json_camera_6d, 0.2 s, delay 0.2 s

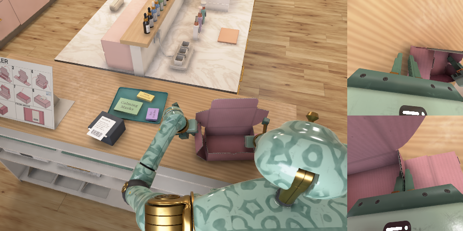R 350 108 1194, 1 2 100, 100 -2 -1, 3. L 72 78 1161, 34 32 89, 94 -13 -31, 17. Base. Camera 1007, -2 -64 -76
{"right": {"position": [0.350, 0.108, 1.194], "rotation": [-0.017, -1.000, 0.023, 1.000, -0.017, -0.013], "gripper": 0.003}, "left": {"position": [0.072, 0.078, 1.161], "rotation": [-0.017, -0.940, 0.341, 0.941, -0.130, -0.313], "gripper": 0.017}, "base": [0.000, 0.000, 0.000]}

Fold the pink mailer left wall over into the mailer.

{"right": {"position": [0.350, 0.116, 1.202], "rotation": [-0.018, -1.000, 0.023, 1.000, -0.019, -0.012], "gripper": 0.004}, "left": {"position": [0.105, 0.069, 1.155], "rotation": [-0.023, -0.937, 0.349, 0.937, -0.142, -0.319], "gripper": 0.050}, "base": [0.000, 0.000, 0.000]}
